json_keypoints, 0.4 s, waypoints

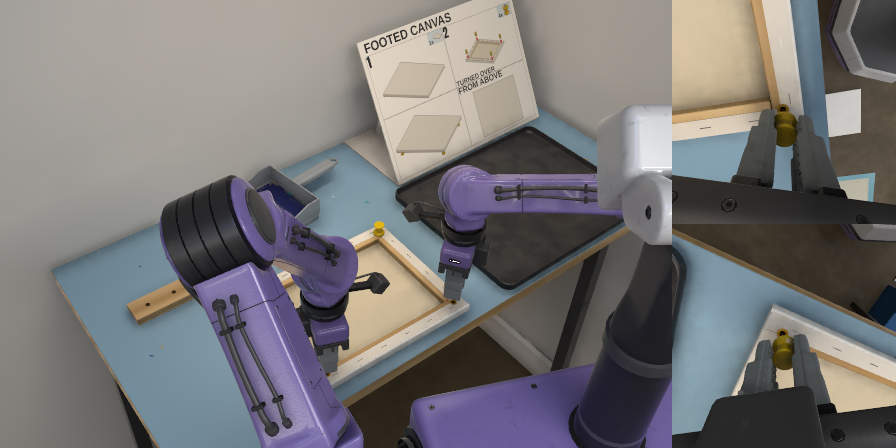R 536 -59 59, 0 0 -100, -85 53 0, 18. L 437 187 59, 0 0 -100, -100 -4 0, 18. Base. Camera -273 329 1005, 72 -16 -68, -22 -97 -1
{"right": {"points": [535.8, -58.7, 178.5, 552.2, -68.9, 58.6, 519.7, -48.5, 58.5]}, "left": {"points": [437.0, 186.8, 179.4, 417.7, 186.5, 59.4, 456.0, 187.9, 59.4]}, "base": [0.0, 0.0, 0.000]}

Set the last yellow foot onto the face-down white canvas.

{"right": {"points": [536.1, -61.2, 159.7, 545.0, -66.6, 39.7, 527.7, -55.7, 39.6]}, "left": {"points": [439.1, 184.9, 158.9, 429.1, 184.4, 38.9, 449.0, 186.1, 38.9]}, "base": [0.4, 0.0, 0.000]}
